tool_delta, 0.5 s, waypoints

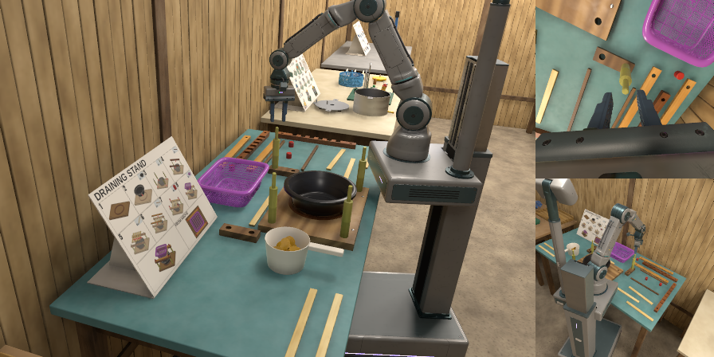R 61 541 1674, 1 100 0, -98 1 -21, 34. Base. Camera 771, 2 43 90, 100 -4 0

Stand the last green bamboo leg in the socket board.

R496501574500499500500 B500500500
